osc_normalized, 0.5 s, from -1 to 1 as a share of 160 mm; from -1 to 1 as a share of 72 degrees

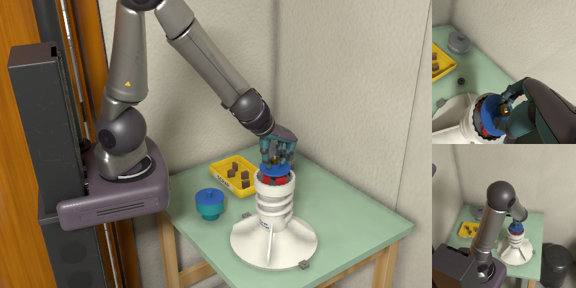R 440 -24 904, 0 0 -100, 93 36 0, 23, tips 16 26 124, 24 63 125, 6 64 125, -10 43 56, -22 42 51. Base. Camera -4 -1044 1577, 24 84 -48, 96 -29 -4

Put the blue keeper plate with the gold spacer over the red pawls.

[-0.003, -0.003, -0.024, 0.000, 0.000, 0.000, 0.84, -0.006, 0.000, 0.000, 0.000, 0.000, 0.000, 0.000, 0.000, 0.000, 0.000, 0.000, 0.000, 0.000, 0.000, 0.000, 0.000, 0.000, 0.000]
